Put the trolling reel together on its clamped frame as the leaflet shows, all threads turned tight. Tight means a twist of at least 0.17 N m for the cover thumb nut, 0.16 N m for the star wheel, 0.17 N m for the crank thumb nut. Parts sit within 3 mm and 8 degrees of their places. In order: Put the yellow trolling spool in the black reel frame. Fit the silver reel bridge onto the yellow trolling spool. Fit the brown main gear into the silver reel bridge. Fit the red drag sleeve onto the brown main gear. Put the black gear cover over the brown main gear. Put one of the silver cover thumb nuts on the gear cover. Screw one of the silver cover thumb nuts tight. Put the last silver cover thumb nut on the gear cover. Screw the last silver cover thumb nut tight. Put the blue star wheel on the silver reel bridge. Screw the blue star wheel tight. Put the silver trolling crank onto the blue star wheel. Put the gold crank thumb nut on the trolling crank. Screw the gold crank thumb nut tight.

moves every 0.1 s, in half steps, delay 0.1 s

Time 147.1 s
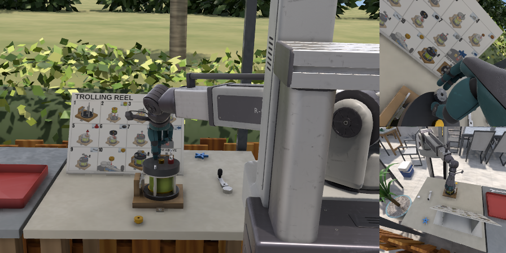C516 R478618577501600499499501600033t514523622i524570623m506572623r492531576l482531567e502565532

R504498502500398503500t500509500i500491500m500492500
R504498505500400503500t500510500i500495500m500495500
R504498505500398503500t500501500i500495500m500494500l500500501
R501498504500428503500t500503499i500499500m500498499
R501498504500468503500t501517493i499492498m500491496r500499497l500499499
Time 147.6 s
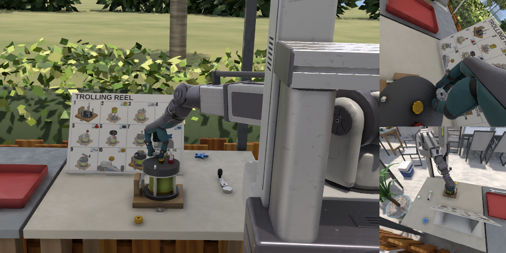C516 R478618577502600501412501547019t516529623i524563623m506565623r492532578l482532570e518565546

R503500503500524503500t502531486i498486496m499487494r500499496l501499496
R503500503498572501500t502535483i497485495m499486493r500499496
R500498503498596501500t503535482i497484495m499484492r500499496l502499496
R500498506501600502500t505532485i497486496m500484493r500499496l502500496
R500498506501602502500t509533484i497486495m500483492r500499496l501500496
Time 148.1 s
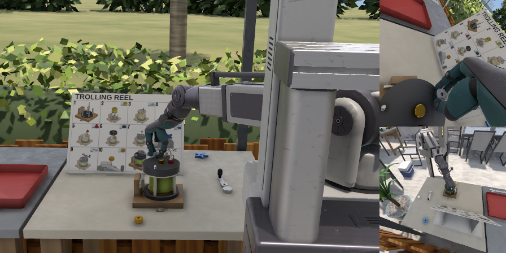C516 R478618576501600500424501565015t513531621i524560622m505563622r492531575l483531566e515565540

R502498506501606502500t512529487i497489497m499485494r500499496l501499496
R502498506502608499500t516524490i498494498m498487494r500499496l500499496
R504498505502612499500t519520493i498496499m498489496r500499496
R501498504500612500500t518517495i498495499m500492497r500499496l500500498
R504498505500610500500t515516495i498496499m500492497r500499496l500501498
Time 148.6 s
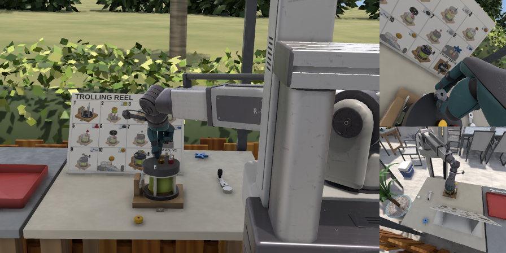C516 R478618577500600500523500597015t508531621i524559622m506563623r492529569l483530559e494565532

R504500505499612498500t509515495r500500496
R505500503499610498500t502514495i499497499
R507500499497590500500t499505498i500499500m500495498r500500499
R505500496496546498500t497497501i500501500m500499500r500500501l500500501
R503500497496512498500t498497501i500502500m500501500
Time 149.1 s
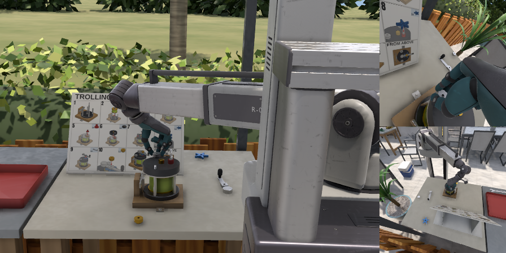C516 R479618578499600502593500536011t522535621i523557622m506564623r492528565l483531557e473565547

Rt498498501r500500501
Rt498498500i500502500m500501499
Rt498498500i500502500m500501500
Rt499495500i500505501m500504500
Rt496491500i500512500m500507500r499501504l500500506
